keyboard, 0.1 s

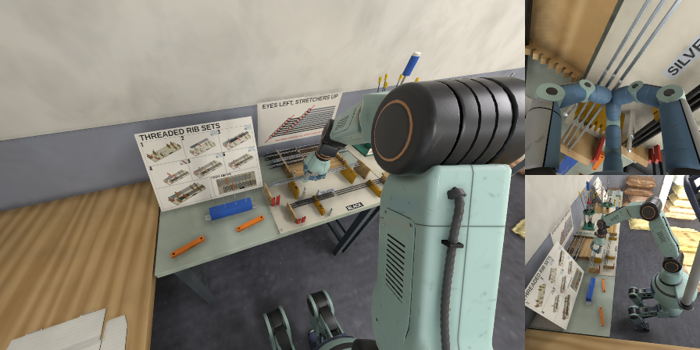R 191 533 514, -14 97 18, 30 22 -93, 1, tips 0 -10 131, 6 5 132, -6 5 132. Base. Head -18 45. Camera 586, 0 71 71, 100 0 0

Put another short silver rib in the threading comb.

> x1 thumb 0 -2 1 index 3 1 1 middle -3 2 1
